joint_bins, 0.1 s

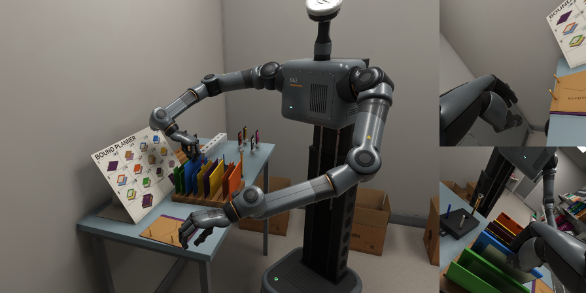R joints 51 71 -68 70 -51 92 58, 487 -304 162, -6 9 -99, -54 83 11, 0, tips 16 40 123, 24 55 125, 6 55 124, -13 41 58. L joints 38 26 -54 63 -10 -11 69, 734 39 78, 42 -28 -86, -81 32 -50, 26, tips 17 -26 124, 25 -68 125, 6 -68 125, -14 -68 121. Torso joints 756. Base. Camera 1095 661 639, -58 -74 -35, -77 63 -5

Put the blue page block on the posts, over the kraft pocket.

136 122 128 121 128 133 133 0 128 128 128 128 128 128 128 128 128 128 128 128 128 128 128 128 128 128 128 68 128 128 128 128 128 128 128 128 128 128 128 128 128 128 128 128
